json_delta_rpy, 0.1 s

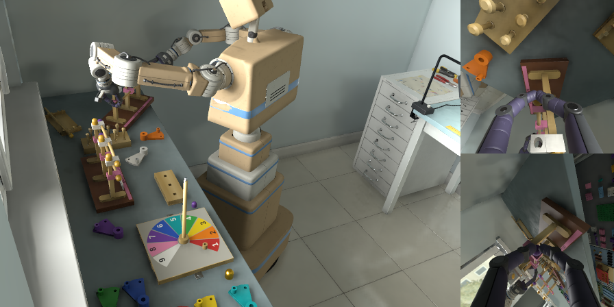R 559 60 124, 26 82 -52, -67 -24 -71, 3, tips 0 -9 146, 0 11 146. L 458 360 128, 14 -39 -91, 94 34 0, 0, tips 0 4 144, 0 -5 146. Base. Camera -779 1425 1051, 42 -70 -58, -82 -57 9

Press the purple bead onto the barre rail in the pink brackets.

{"right": {"position": {"x": -0.1, "y": 4.2, "z": -0.1}, "grip": 0.00, "thumb": {"thumb_x": 0.0, "thumb_y": 1.2, "thumb_z": 0.0}, "index": {"index_x": 0.0, "index_y": -1.9, "index_z": 0.1}}, "left": {"position": {"x": 0.7, "y": -1.4, "z": 0.1}}}
